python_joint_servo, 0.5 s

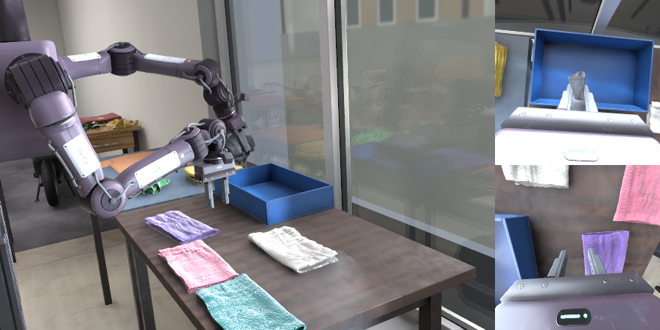R joints 16 -6 -15 92 -4 -109 -80, 507 -94 91, 0 0 -100, -99 -16 0, 40. L joints 96 14 -110 60 -61 -4 -41, 696 96 189, 40 1 -91, 1 -100 0, 17. Torso joints 787. Base. Camera 2 -1378 544, 42 88 -25, 89 -45 -8
right.servo_j([0.271, -0.096, -0.257, 1.611, -0.071, -1.897, -1.391])
right.gripper.move(0.040)
left.servo_j([1.674, 0.237, -1.914, 1.050, -1.064, -0.073, -0.715])
left.gripper.move(0.017)
torso.move(0.787)
base.move(0.000, 0.000, 0.000)

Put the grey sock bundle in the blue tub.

left.servo_j([1.595, 0.002, -1.955, 0.663, -1.025, 0.029, -0.814])
left.gripper.move(0.009)
